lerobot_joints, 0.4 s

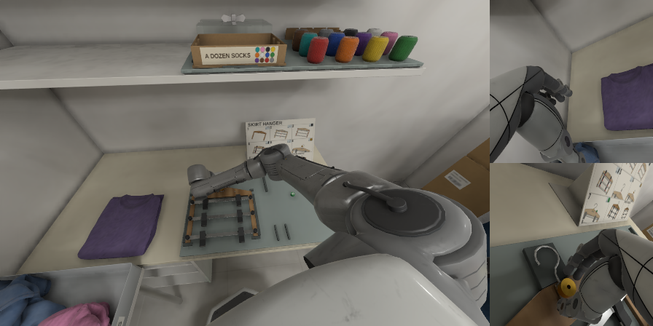R joints 57 26 -86 78 45 -97 149, 646 -178 805, 0 -1 -100, 21 -98 1, 37, tips 14 24 134, 26 77 135, 7 78 135, -11 44 67. L joints 1 76 13 136 65 -82 42, 496 450 1171, 0 0 -100, -100 0 0, 104, tips 9 10 133, 25 -112 135, 6 -113 135, -11 -113 131. Torso joints 835. Base. Head -29 46. Camera 126 -36 1535, 61 -34 -72, -48 -88 0
{"right_j1.pos": 56.6, "right_j2.pos": 26.0, "right_j3.pos": -86.4, "right_j4.pos": 77.5, "right_j5.pos": 44.5, "right_j6.pos": -97.4, "right_j7.pos": 149.5, "right_grip.pos": 35, "right_thumb_x.pos": 14.3, "right_thumb_y.pos": 24.3, "right_thumb_z.pos": 133.7, "right_index_x.pos": 25.8, "right_index_y.pos": 76.6, "right_index_z.pos": 135.1, "right_middle_x.pos": 6.6, "right_middle_y.pos": 78.0, "right_middle_z.pos": 135.0, "right_ring_x.pos": -10.9, "right_ring_y.pos": 43.8, "right_ring_z.pos": 67.1, "left_j1.pos": 1.2, "left_j2.pos": 76.5, "left_j3.pos": 13.0, "left_j4.pos": 135.8, "left_j5.pos": 65.0, "left_j6.pos": -82.1, "left_j7.pos": 42.1, "left_grip.pos": 100, "left_thumb_x.pos": 8.8, "left_thumb_y.pos": 9.9, "left_thumb_z.pos": 133.1, "left_index_x.pos": 24.9, "left_index_y.pos": -112.5, "left_index_z.pos": 134.8, "left_middle_x.pos": 6.5, "left_middle_y.pos": -112.6, "left_middle_z.pos": 135.3, "left_ring_x.pos": -11.4, "left_ring_y.pos": -113.3, "left_ring_z.pos": 131.3, "t1.pos": 834.9, "forward.pos": 0.0, "left.pos": 0.0, "turn_left.pos": 0.0, "pan.pos": -28.6, "tilt.pos": 45.7}

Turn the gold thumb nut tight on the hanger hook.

{"right_j1.pos": 58.4, "right_j2.pos": 37.5, "right_j3.pos": -98.8, "right_j4.pos": 91.7, "right_j5.pos": 26.7, "right_j6.pos": -74.6, "right_j7.pos": 127.0, "right_grip.pos": 35, "right_thumb_x.pos": 14.2, "right_thumb_y.pos": 23.6, "right_thumb_z.pos": 133.8, "right_index_x.pos": 26.2, "right_index_y.pos": 76.9, "right_index_z.pos": 135.2, "right_middle_x.pos": 6.6, "right_middle_y.pos": 76.9, "right_middle_z.pos": 135.0, "right_ring_x.pos": -10.9, "right_ring_y.pos": 43.3, "right_ring_z.pos": 70.5, "left_j1.pos": 1.2, "left_j2.pos": 76.4, "left_j3.pos": 12.9, "left_j4.pos": 135.8, "left_j5.pos": 64.9, "left_j6.pos": -82.0, "left_j7.pos": 42.1, "left_grip.pos": 100, "left_thumb_x.pos": 8.8, "left_thumb_y.pos": 9.9, "left_thumb_z.pos": 133.1, "left_index_x.pos": 24.9, "left_index_y.pos": -112.5, "left_index_z.pos": 134.8, "left_middle_x.pos": 6.5, "left_middle_y.pos": -112.6, "left_middle_z.pos": 135.3, "left_ring_x.pos": -11.4, "left_ring_y.pos": -113.3, "left_ring_z.pos": 131.3, "t1.pos": 835.6, "forward.pos": -0.1, "left.pos": 0.0, "turn_left.pos": 0.0, "pan.pos": -28.6, "tilt.pos": 45.7}
